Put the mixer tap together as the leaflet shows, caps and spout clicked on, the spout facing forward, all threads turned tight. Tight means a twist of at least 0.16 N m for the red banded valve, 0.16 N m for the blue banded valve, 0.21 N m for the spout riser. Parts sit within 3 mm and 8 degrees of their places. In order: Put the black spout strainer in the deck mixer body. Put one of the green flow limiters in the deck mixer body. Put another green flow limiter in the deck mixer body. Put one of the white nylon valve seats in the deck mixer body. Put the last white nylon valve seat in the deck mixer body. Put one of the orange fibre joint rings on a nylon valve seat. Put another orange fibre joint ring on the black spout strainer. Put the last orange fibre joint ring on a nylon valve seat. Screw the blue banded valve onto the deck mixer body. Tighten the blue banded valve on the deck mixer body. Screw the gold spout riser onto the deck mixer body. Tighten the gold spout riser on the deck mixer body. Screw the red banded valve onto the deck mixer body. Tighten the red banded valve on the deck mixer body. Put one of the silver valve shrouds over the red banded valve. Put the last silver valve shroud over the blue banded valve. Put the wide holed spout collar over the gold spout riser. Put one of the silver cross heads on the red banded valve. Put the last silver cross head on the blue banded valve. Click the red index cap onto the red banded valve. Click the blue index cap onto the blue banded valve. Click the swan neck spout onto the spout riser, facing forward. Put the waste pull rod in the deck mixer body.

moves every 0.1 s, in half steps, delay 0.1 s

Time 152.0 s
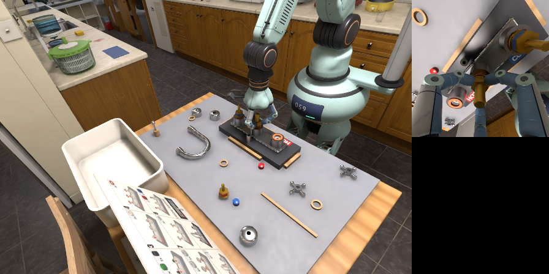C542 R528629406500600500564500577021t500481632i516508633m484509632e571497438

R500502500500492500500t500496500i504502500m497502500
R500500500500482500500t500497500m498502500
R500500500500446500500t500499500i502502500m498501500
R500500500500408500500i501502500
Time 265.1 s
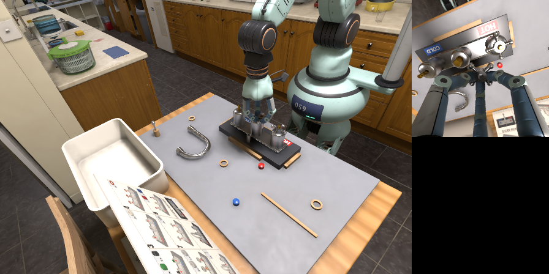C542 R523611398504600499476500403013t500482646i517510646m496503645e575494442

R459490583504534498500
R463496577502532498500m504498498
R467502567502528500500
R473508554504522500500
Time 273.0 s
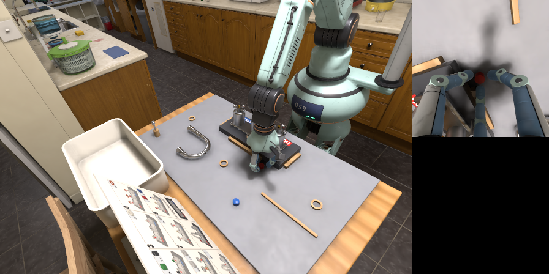C542 R526644372500600500401500516030t500477646i520512646m481511646e563515415

R500506500
R500506500
R500504500
R500504500
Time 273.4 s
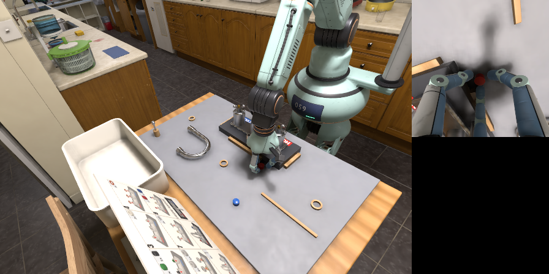C542 R526646373500600500401500516030t500477646i520512646m481512646e562516415

R500500500m499501500
hold
Rm498501501
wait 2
Rm499500500
Rt500504500i497498500m504497500
hold
Rt500504500i497498500
Rt500504501i497498501m505497500
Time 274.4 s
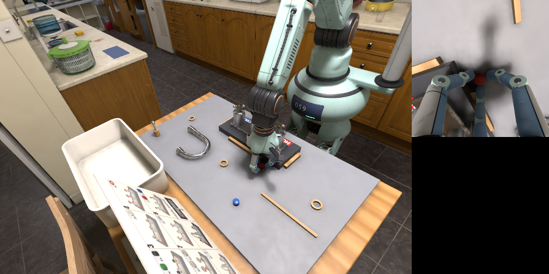C542 R526645373500600500401500516024t500480646i518510646m483510647e562516415

Rt500504500i497498500
Rt500505500i496498500m505497500
Rt500505500i495497500m505497500
Rt500501499i498499499m503498498
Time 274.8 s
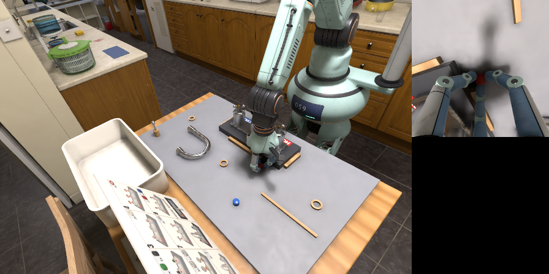C542 R526645373500600500401500516017t500484647i515509647m485508648e562516415

Rt500504497i494496496m508495495
R500502498t500508495i489493493m512493492
Rt500510495i488493493m513493493
Rm512494494
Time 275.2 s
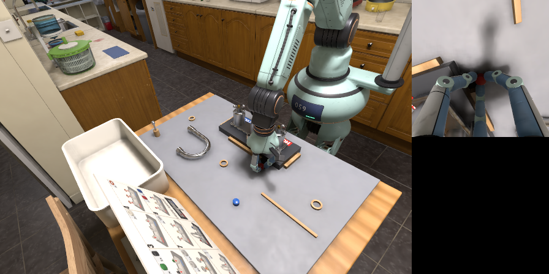C542 R526645372500600500401500516015t500485646i514508646m487507646e562516415

hold
Rm511493494
hold
R502494500500498500500
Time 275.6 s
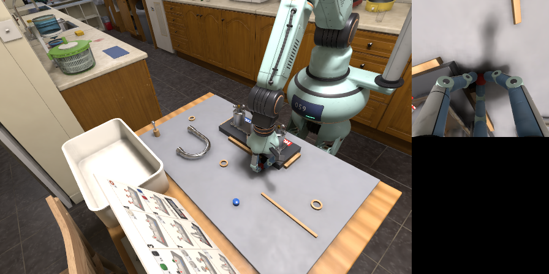C542 R526645372500600500401500516015t500485646i514508646m487508646e562516415

R502482500500492500500
R500470502500478500500
R500458502502458500500
R502450502502444500500
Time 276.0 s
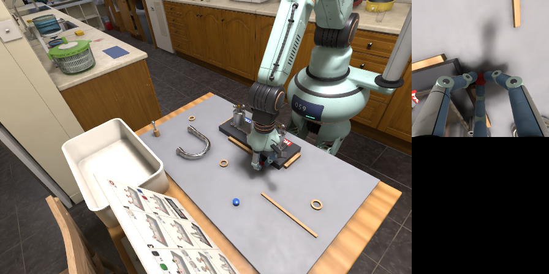C542 R526639373499600500400499498015t500485646i514508646m487507646e565512417

R504450504500438498500
R506450506500436498500
R508448508500434500500
R510450510500436500500
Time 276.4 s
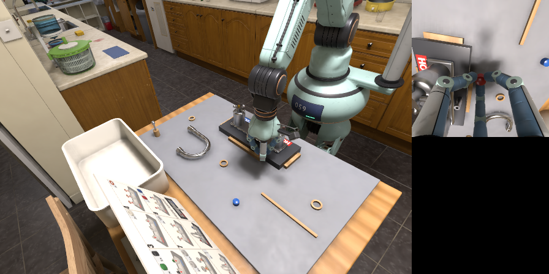C542 R527629374500600500410500457015t500485646i514508646m487507646e569506423

R514452512500436500500
R518456518502436500500
R522460522502436500500
R526466526500438498500
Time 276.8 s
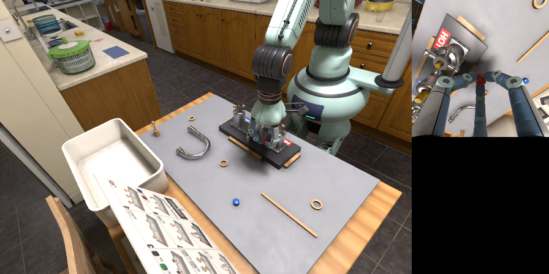C542 R531619377500600500441500419015t500485646i514508646m487507646e575499429

R529472531500436498500
R533478533500436500500
R535482535500436500500
R531488533502442500500
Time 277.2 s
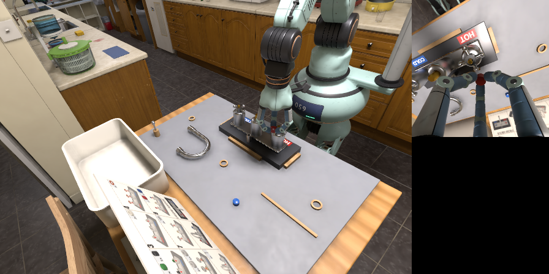C542 R538613384500600499487499401015t500485646i514508646m487507646e581494436

R526496526502454500500
R518502518500470500500
R510504510500486498500
hold
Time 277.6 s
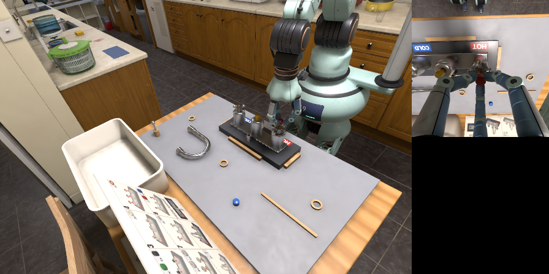C542 R543612389500600500517500401015t500485646i514508646m487507646e584491439

hold
hold
R498500500
R494504498
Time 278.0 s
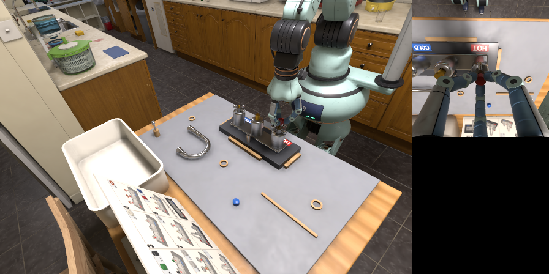C542 R543612389501600500517500402015t500485646i514508646m487507646e584492439

R492506498
R494506498
R498506498
R500508500
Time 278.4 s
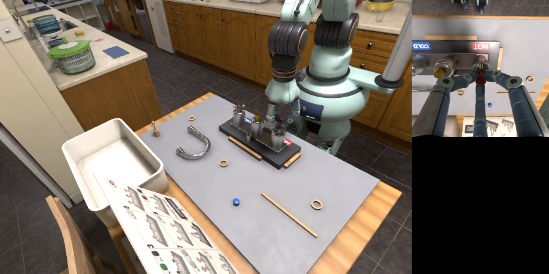C542 R542614389501600500517500401015t500485646i514508646m487507646e582492438

R500508500i489493494m510493495
R500506500
R500504500
R500506500
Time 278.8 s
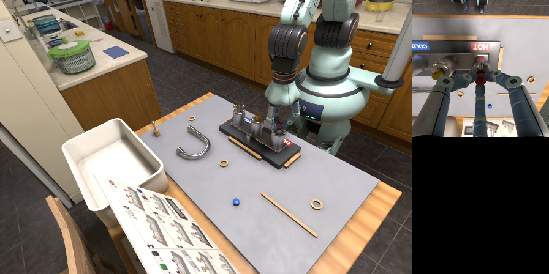C542 R542615389501600500517500402015t500485646i514508646m487507646e582493437

R500506500
R500508500
R500510500
R500508500
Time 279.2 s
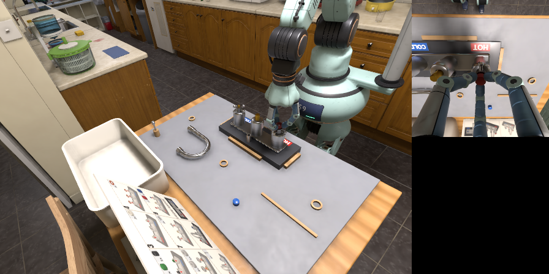C542 R542617389501600500517500402015t500485646i514508646m487507646e581493436

hold
hold
R500500500
hold
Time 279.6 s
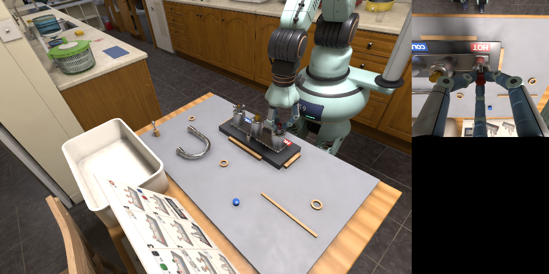C542 R542617389501600500517500402015t500485646i514508646m487507646e581493436

hold
hold
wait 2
R498504500t500512494i486491492m514491492
R498508500t500520488i476486483m524486483
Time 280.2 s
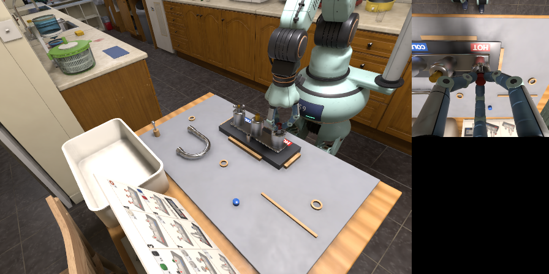C542 R542617389501600500517500402014t500485646i514508646m487507646e581493436

R500512500t500526484i470482476m530482476
R500514500
R500514500
R500516500
